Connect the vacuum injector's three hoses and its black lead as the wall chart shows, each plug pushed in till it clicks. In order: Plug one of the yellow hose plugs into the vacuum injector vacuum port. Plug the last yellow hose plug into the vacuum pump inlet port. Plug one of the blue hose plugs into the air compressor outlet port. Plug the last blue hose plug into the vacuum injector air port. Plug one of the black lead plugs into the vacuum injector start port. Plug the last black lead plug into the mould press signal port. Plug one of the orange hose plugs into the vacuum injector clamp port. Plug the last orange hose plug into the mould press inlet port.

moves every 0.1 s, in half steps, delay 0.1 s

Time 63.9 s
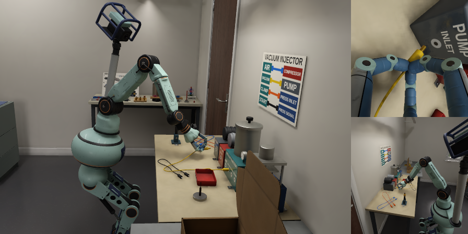C514 R548644636568573505542467416000t500491633i505503630m493506634e463526661

R518504489t500518485i482490483m523485476
hold
hold
R500500500
hold
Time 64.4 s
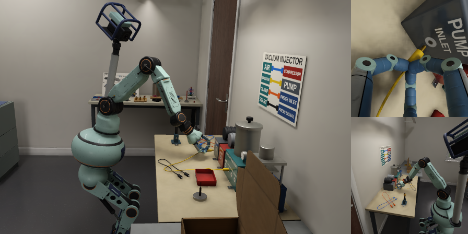C514 R551645634569573502539466414000t500491633i505503630m493506634e465528660

R502496502500502504500
R504492502500506506500
R506492502500506506500
R508492502500504506500
R508494502500504504500
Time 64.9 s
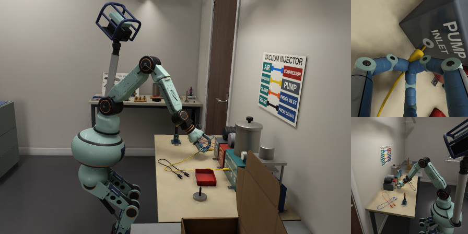C514 R552644634566576500537467413000t500491633i505503630m493506634e465528662

R508498502
R510500500
R510500500
R510500502
R510500502
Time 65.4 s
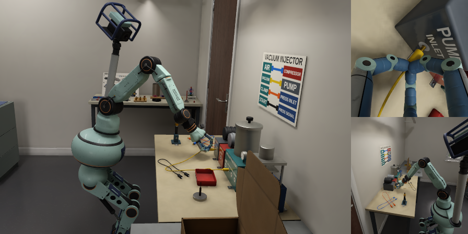C514 R555644634565576499536468413000t500491633i505503630m493506634e466528663

R510498502t500519484i481489482m524484474
R512498502t500521482i479488478m526483470
R516498502t500523479i477487475m528482466
R514500500t500524478i476486473m529481464
R516498502
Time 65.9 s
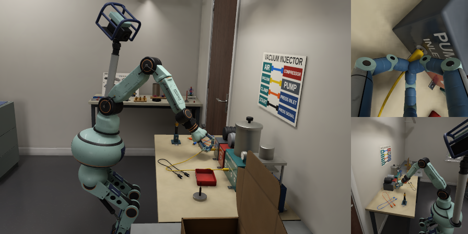C514 R557643634564577499537468413000t500491633i505503630m493506634e467529663

R518498501
R520496501
R522498501
R518500501
hold
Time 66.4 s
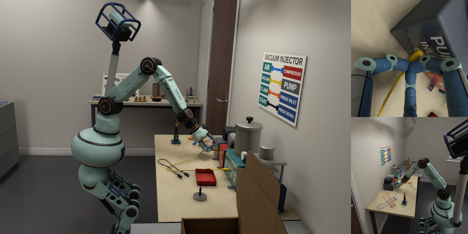C514 R558643634564577499536468413000t500491633i505503630m493506634e467530663

hold
R508498500t500521481i479488477m527483468
R500500500t500510490i490494490m515489483
R498500500t500496497i505503500m498499495
Rt500491500i511506503m492503498
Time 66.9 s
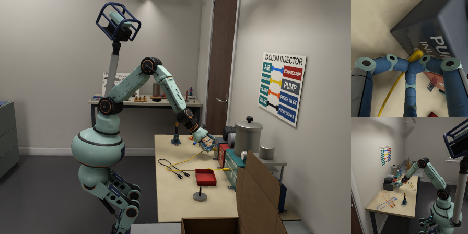C514 R558643634565576499537468413001t500490632i505503629m493506633e467529663

Rt500490500m490503499
R494496500m491503501
R482482501t500498500m496501501
R470464503500502500500m500500501
R466456515500512502500
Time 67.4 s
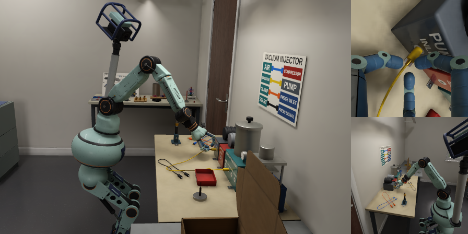C514 R555640634565576499536468413021t500481632i515509633m483509632e465527663

R473458529502526504500m501500500
R485470536504534506500
R493482534502536508500
R497490530500532506500
R499496526500526504500
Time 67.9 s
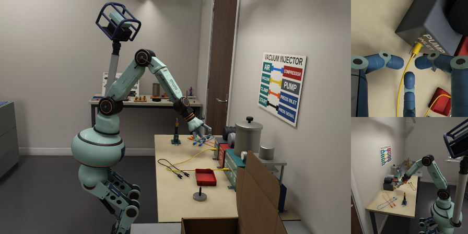C514 R550632642558579482511470405020t500482632i515509633m484509633e457518674

R499496524500522502500
R501494526500526500500
R501496532498532500500
R501496538498536500500
R501498538498538498500
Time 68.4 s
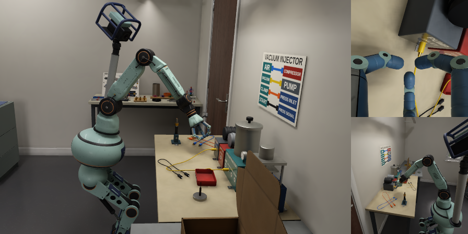C514 R550630650550579466485469406020t500482632i515509633m484509633e457518680

R501500538496538498500
R503500538496538498500
R505500538498538498500
R505502538498538498500
R505504538498538498500
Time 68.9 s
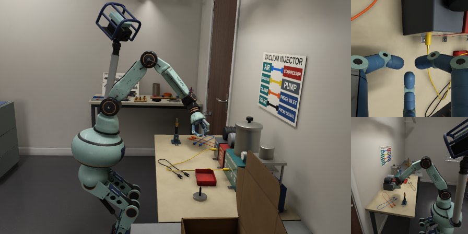C514 R550630659536577448452468419020t500482632i515509633m484509633e463522688

R507504538498538498500
R507504536498538498500
R507506538498538500500
R507506536500536500500
R507506536500538500500
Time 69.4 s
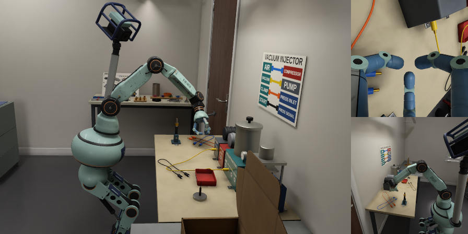C514 R552631669516576437425468442020t500482632i515509633m484509633e472532695

R507508536500538500500
R507510536500538500500
R507510534500538500500
R509510534498536502500
R509512534498536502500
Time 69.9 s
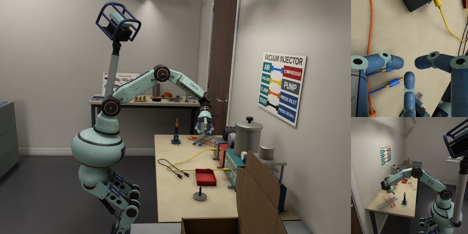C514 R553633679492576435410467472020t500482632i515509633m484509633e482546701

R509512534500538500500
R507514532500538500500
R507518532500538500500
R507522528500534500500
R505524524500530500500
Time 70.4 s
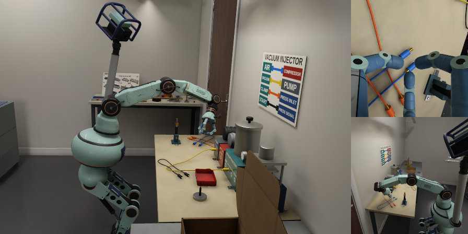C514 R554638688470576442406467505020t500482632i515509633m484509633e491567704

R503526518500522500500
R500532514500514500500
R500526508500508500500
hold
hold
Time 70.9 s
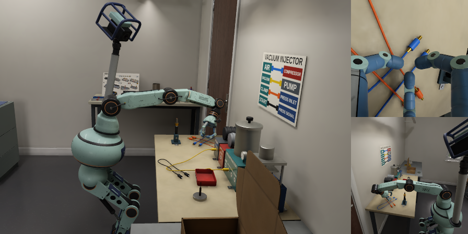C514 R554644692463576446407467518020t500482632i515509633m484509633e494580705

R498502498
R494510488
R489516478
R485522472
R485524472
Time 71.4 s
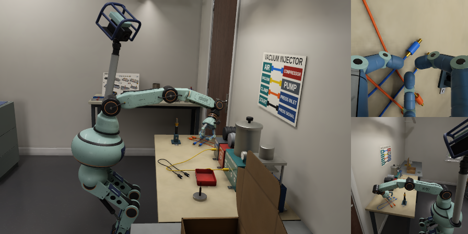C514 R552646688463576446407467517020t500482632i515509633m484509633e494577703

R487526476
R489524482
R494520488
R496516492
R498510496500500502500
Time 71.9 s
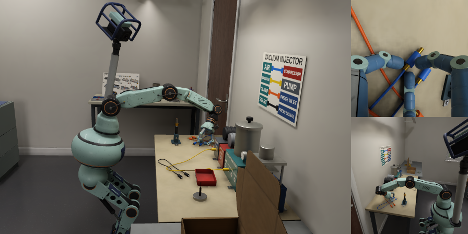C514 R549653683463576446407467517020t500482632i515509633m484509633e493572701

hold
hold
Rt500500501
hold
Rt500503501i497498500m503498500
Rt500505500i496498500m504498500
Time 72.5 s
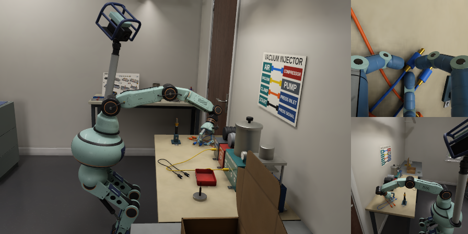C514 R549653683463576446407467517019t500483633i515508633m485509633e493573701

R498506500t500505500i495498500m504498500
R498506500t500505500i495498500m505498500
R498506500t500504500i495497500m504497500
Rt500504500i500499500m504497500
Rt500502499i497498498m503498498
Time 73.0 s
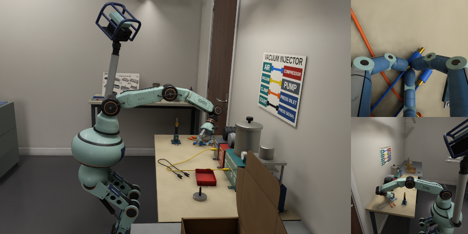C514 R549653683463576446407467517008t500489633i511506633m490506633e493573701

R498506498500500500500t500503497i495497496m505497496
Rt500504497i493496496
R498500498
R500494500
R500480502m506496496
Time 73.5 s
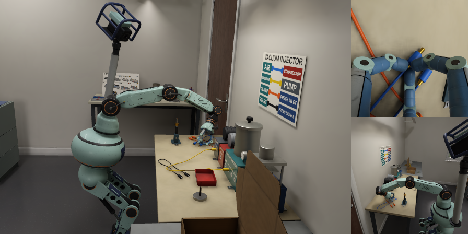C514 R549653683463575446407467517006t500489633i509505631m490506633e493573701

R500466506500498500500m506496495
R502458502500490500500t500505497i496498498m506495495
R504456492498480500500i496498498m507495495
R501462480498472500500t500506496m508494494
R497470470500466500500t500507496i496498497
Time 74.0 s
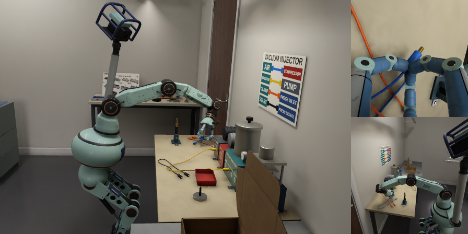C514 R550644682469575442406467508002t500490632i505503630m492506633e491565701

R495476462500462500500i495497497m509493493
R495482458498462500500t500508495i494497496m510493492
R497484458498464500500i493496495m511492491
R497486458500464500500t500509494m512492490
R495488456500464500500i492495494m512491490
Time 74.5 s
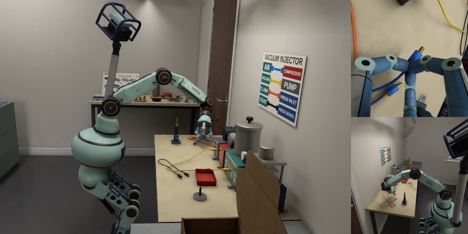C514 R550638670493575434410467472001t500491633i505503630m492506633e482544697

R495490454500462500500t500510493i491495493m513491489
R497492456500462500500t500511492m514490488
R497494454500464500500i490494492
R497496454500464500500t500512491i489494491m515489486
R497496452502464500500i489493491m516489486
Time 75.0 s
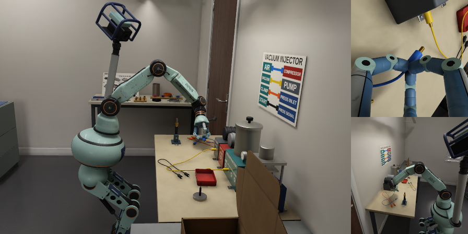C514 R549636659514575435424466445001t500491633i505503630m492507633e475534692

R497498452502464502500t500513491i488493490m516489485
R499500454502462502500t500513490m517488484
R499502454504462502500t500514490i487492489
R497502452504464504500t500514489i486492488m518487483
R497504452504464504500t500515489m519487482
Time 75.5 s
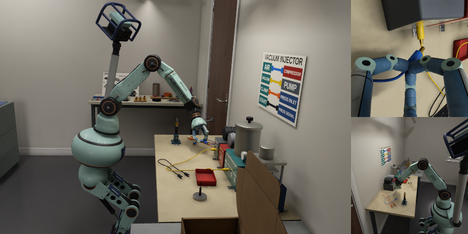C514 R549636645535577447451467419001t500491633i505503630m492507634e466525682

R499504452504464504500t500515488i485491487m520487481
R501504452504464504500t500516488i484491486m520486480
R501504452504464502500t500517487i484490485m521486479
R501506452504464502500t500517486i483490484m521485478
R499506452504464502500t500518485i482489483m522485477
